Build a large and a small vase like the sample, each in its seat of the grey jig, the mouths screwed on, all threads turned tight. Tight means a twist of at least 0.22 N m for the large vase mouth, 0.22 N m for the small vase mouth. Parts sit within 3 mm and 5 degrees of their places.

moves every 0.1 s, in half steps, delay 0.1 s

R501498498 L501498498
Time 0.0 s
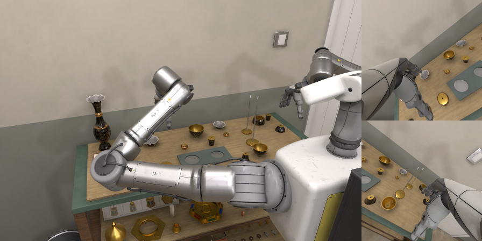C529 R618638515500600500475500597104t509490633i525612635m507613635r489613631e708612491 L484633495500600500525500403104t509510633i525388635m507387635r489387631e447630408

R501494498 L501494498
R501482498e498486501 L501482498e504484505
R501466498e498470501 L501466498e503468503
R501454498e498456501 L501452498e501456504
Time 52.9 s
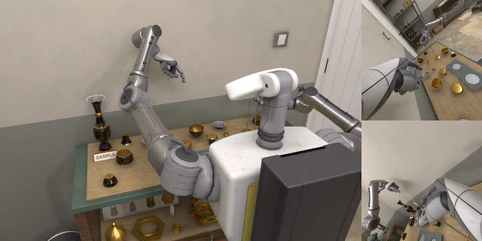C529 R590641547410500457457500590008t517533622i518568624m507547580r489543571e690658470 L485617558500600500403500478000t527415602i531382631m506457571r489459563e457608479

Rt501505500i501494500
Rt501505500i500494500
Rt501505500i500494500
Rt501505500i501494499
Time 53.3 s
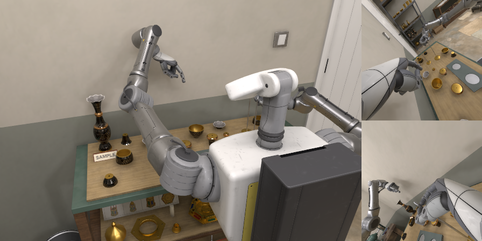C529 R590641547410500457457500590000t518539622i519562624m507547580r489543571e690658470 L485617558500600500403500478000t527415602i531382631m506457571r489459563e457608479

Rt501505500i500499499
Rt500504498i501495497r500500499
R497496497t501509496i502490494m500500497r500500497
Rt501512494i503485492
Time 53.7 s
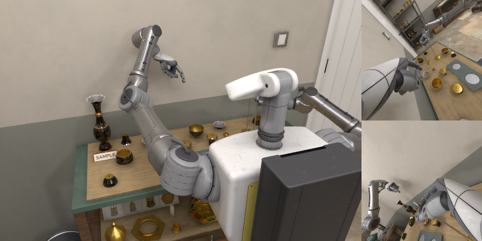C529 R590641547410500457457500590000t518543622i519560624m507547580r489543571e690658470 L485617558500600500403500478000t527415602i531382631m506457571r489459563e457608479

Rt501512495m500500496r500500497
R499492496t501512494i501489494m500500497r500500497
R499482496t501513494m500500497r500500497
R497468497t502513494m500500497r500500497
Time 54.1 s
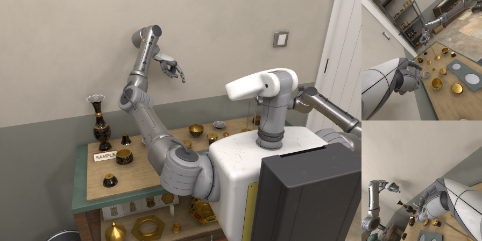C529 R589640547410500457457500590000t518542622i521557623m507547575r489543566e690657471 L485617558500600500403500478000t527415602i531382631m506457571r489459563e457608479

R495458495t502513494m500500497r500501497
R483452490500502500500e504468513
R464454483500504500500t502513494m500500497r500501497e508456512
R445464474500508500500e506456513
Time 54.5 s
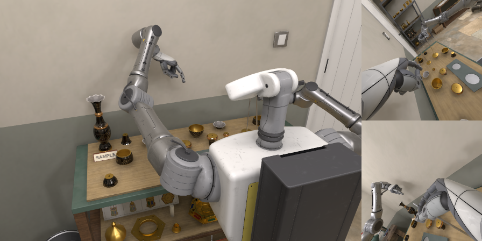C529 R587632546410500457457500590000t518542622i520557623m507547572r489544563e691653472 L485617558500600500403500478000t527415602i531382631m506457571r489459563e457608479

R435476468500510500500m500500497r500501498e507452511
R432486463502512499500
R431494459502516499500t502513494m500501498r500502499
R436496455500514500500
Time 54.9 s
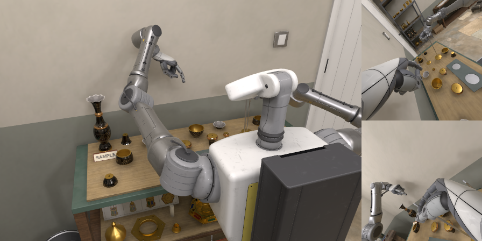C529 R571628539406500466466500594000t518542622i520557623m507547568r489546561e693636475 L485617558500600500403500478000t527415602i531382631m506457571r489459563e457608479

R445494457500512500500
R453496463500510500500
R451494464499510498500
R442494462499510498500
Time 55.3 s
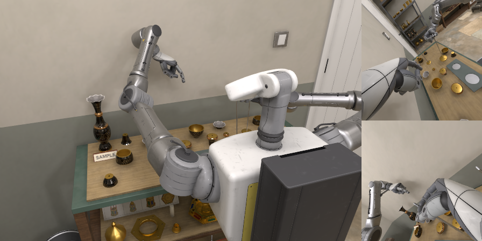C529 R561628532404499472472500596000t518542622i520557623m507548568r489547560e691616478 L484617557500600500403500477000t527415602i531382631m506457571r489459563e457608479

R436492462501506498500
R432492463
R430492465501496498500
R428492466501492498500
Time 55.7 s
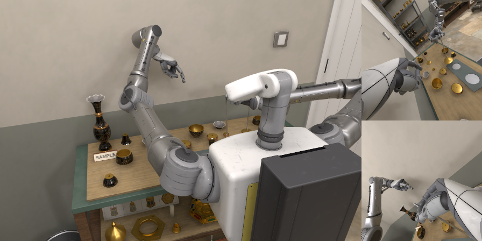C529 R547627525403499475475500597000t518542622i520557623m507548568r489547560e682603488 L485617558500600500403500478000t527415602i531382631m506457571r489459563e457608479

R427494468499490498500i501490495m500501500e434480555
R426496471499488498500e432480554
R426500473502486499500e427482551
R429504474500486500500e428490547
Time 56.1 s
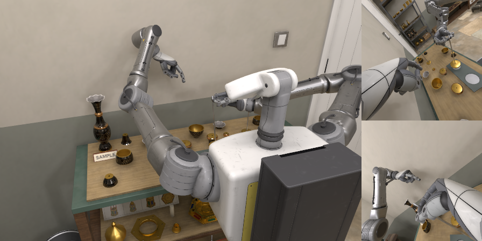C529 R531626518406500467467500594000t518542622i519557623m507549567r489547560e669600499 L485617558500600500403500478000t527415602i531382631m506457571r489459563e457607479

R433506475500488500500e429492542
R437508476499490498500e433496537
R447510479501492498500e442504531
R456516483502494499500t502514493e449510526
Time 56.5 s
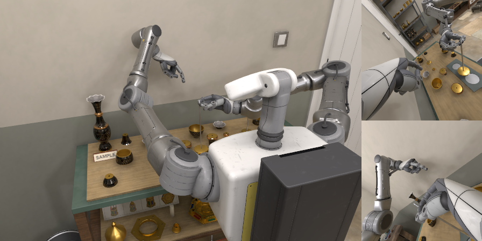C529 R517629513409500459459500591000t518542622i519557624m507549567r489547560e654598508 L484617558500600500403500478000t527415602i531382631m506457571r489459563e457608479

R467518486
R476520490
R488520493500500500500
R495516495
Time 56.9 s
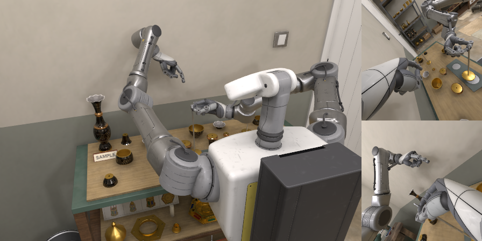C529 R510633511410500457457500590000t518543622i519558624m507549567r489547560e645600513 L484617558500600500403500478000t527415602i531382631m506457571r489459563e457608479

R499508496
hold
hold
hold
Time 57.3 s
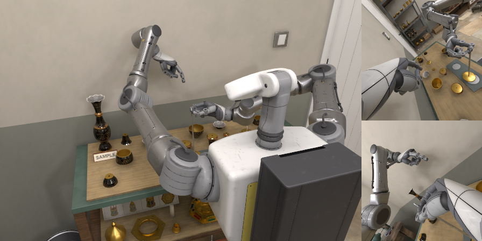C529 R510635511410500457457500590000t518543622i519558624m507549567r489547560e644602514 L484617557500600500403500478000t527415602i531382631m506457571r489459563e457608479

hold
L501498496
R502498499
hold
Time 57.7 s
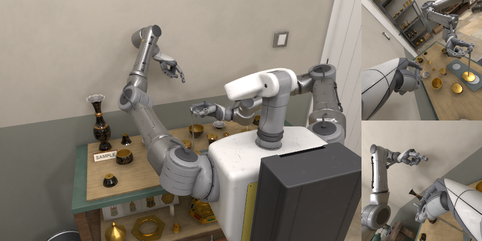C529 R510635511410500457457500590000t518543622i519558624m507549567r489547560e644602514 L484617557500600500403500478000t527415602i531382631m506457571r489459563e457608479

hold
hold
R500500494
R499504490
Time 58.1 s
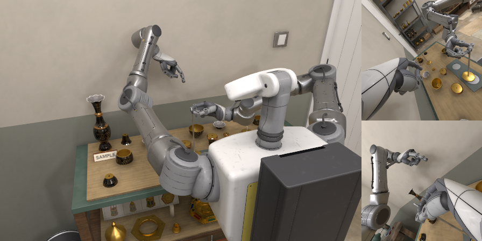C529 R510635511410500457457500590000t518543622i519558624m507549567r489547560e645603514 L484617557500600500403500478000t527415602i531382631m506457571r489459563e457608479

R499506490
R500506492
R500504494
R501504496t502511495i501493497
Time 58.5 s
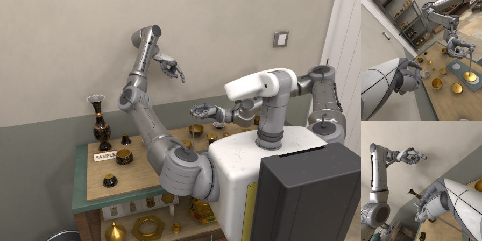C529 R510637510410500457457500590000t518543622i519558624m507549567r489547560e644604514 L484617557500600500403500478000t527415602i531382631m506457571r489459563e457608479

R499504496t501504498i501497499
Rt500499500i500501500
hold
Rt500499500
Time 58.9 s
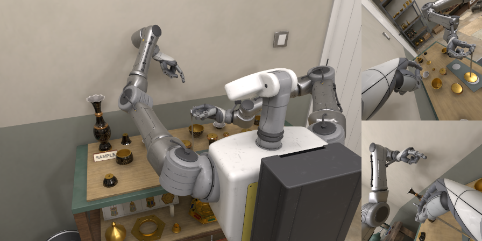C529 R510638510410500457457500590000t518542622i520558624m507549568r489547560e644604514 L484617557500600500403500478000t527415602i531382631m506457571r489459563e457608479

Rt500498500i500502500m500499501r500499501
Rt499495500i499506500m500498504r500498505
Rt499492500i499509500m500497506r500499506
Rt498490500i498511500m500499509r500499506
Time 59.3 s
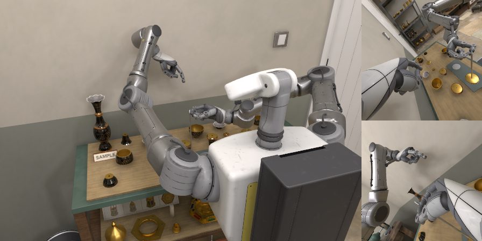C529 R510638509410500457457500590000t518539622i519562623m507547570r489545563e644604514 L484617557500600500403500478000t527415602i531382631m506457571r489459563e457608479

Rt499493500i499509500r500499506
Ri499504500m500501506
Rt500499500m500500502r500499503
R504498499i500499500m500500502
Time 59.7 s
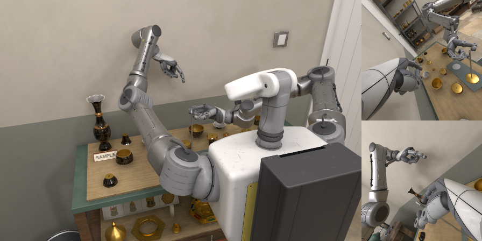C529 R510638510410500457457500590012t516531622i518572624m507547579r489544570e644604514 L484617557500600500403500478000t527415602i531382631m506457571r489459563e457608479

R522498506
R542498517
R564498530
R579496538
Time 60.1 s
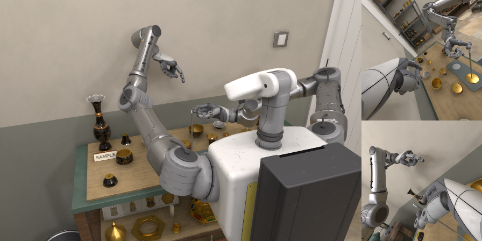C529 R516638512410500457457500590012t516531622i518571624m507547580r489543571e649605512 L484617557500600500403500478000t527415602i531382631m506457571r489459563e457608479

R586488547
R585476553
R581462559
R574454558
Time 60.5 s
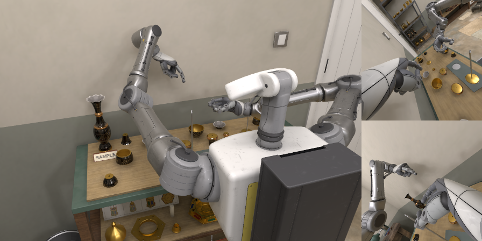C529 R534635523410500457457500590012t516531622i518571624m507547580r489543571e669610501 L485617557500600500403500478000t527415602i531382631m506457571r489459563e457608479

R567454556
R562456553e536622465
R564460559e520632474
R572460565e503612482
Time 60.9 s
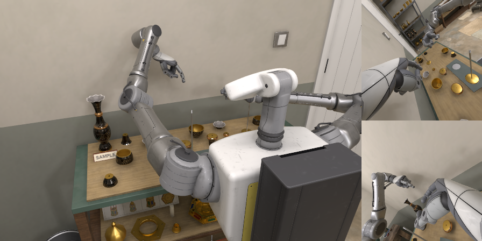C529 R551624538410501457457500590012t516531622i518571624m507547580r489543571e682632490 L485617557500600500403500477000t527415602i531382631m506457571r489459563e457608479

R576464564
R580472563
R580484565
R581496567
